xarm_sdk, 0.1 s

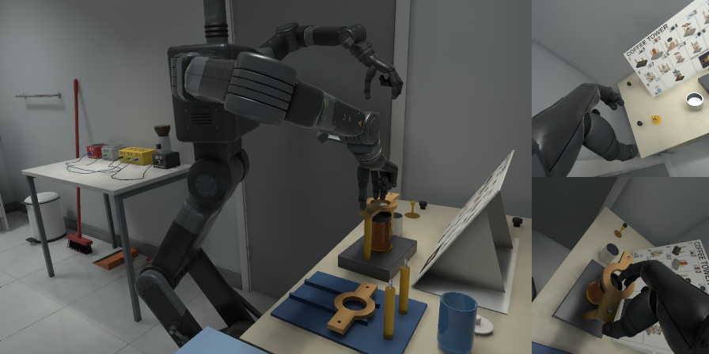R 410 -123 190, 1 0 -100, 45 89 0, 75, tips 15 2 125, 24 91 126, 6 92 126, -10 41 65, -21 40 58. L 449 288 417, 0 0 -100, -95 30 0, 70, tips 15 -4 124, 24 -89 126, 6 -90 126, -10 -40 66, -22 -39 59. Base. Camera 370 -1037 503, -23 94 -27, 97 23 -5
right.set_servo_cartesian([410.1, -123.5, 189.8, -180.0, 0.6, 153.2])
right.set_gripper_position(661)
right.move_thumb(15.2, 1.8, 124.8)
right.move_index(23.9, 91.1, 125.8)
right.move_middle(5.9, 91.8, 125.6)
right.move_ring(-9.8, 40.9, 65.0)
right.move_little(-21.4, 39.8, 58.2)
left.set_servo_cartesian([449.5, 288.1, 417.2, -179.8, -0.1, -107.4])
left.set_gripper_position(621)
left.move_thumb(14.8, -4.1, 124.4)
left.move_index(23.8, -88.9, 125.9)
left.move_middle(6.2, -89.7, 125.7)
left.move_ring(-10.2, -40.0, 66.0)
left.move_little(-21.5, -39.1, 59.4)
base.move(0.0, 0.0, 0.0)

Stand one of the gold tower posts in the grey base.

right.set_servo_cartesian([409.5, -122.7, 192.9, -179.9, 0.5, 153.2])
right.set_gripper_position(662)
right.move_thumb(15.3, 1.8, 124.8)
right.move_index(23.8, 91.2, 125.8)
right.move_ring(-9.8, 39.9, 65.7)
right.move_little(-21.3, 38.8, 59.4)
left.set_servo_cartesian([449.6, 288.3, 417.1, -179.8, -0.1, -107.4])
left.set_gripper_position(624)
left.move_thumb(14.9, -4.2, 124.4)
left.move_index(23.8, -89.1, 125.9)
left.move_middle(6.1, -89.9, 125.7)
left.move_ring(-10.2, -40.0, 65.4)
left.move_little(-21.3, -39.1, 59.5)
base.move(-0.1, 0.1, 0.0)
